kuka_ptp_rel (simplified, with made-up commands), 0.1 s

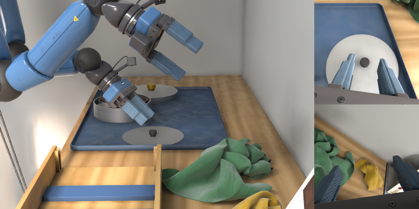R joints 18 17 117 0 -79 122, 627 -397 281, 78 -26 -57, 29 -66 69, 94. L joints -38 4 96 -16 -54 -158, 538 -79 62, 70 -26 -67, -35 -94 0, 43. Torso joints 747. Camera 546 -1460 491, 2 96 -27, 100 -2 -2

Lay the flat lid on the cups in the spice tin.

R: PTP_REL {A1 0.00, A2 0.02, A3 -0.06, A4 0.00, A5 0.03, A6 0.00}
L: PTP_REL {A1 0.28, A2 0.85, A3 -2.08, A4 -0.01, A5 1.24, A6 0.10}
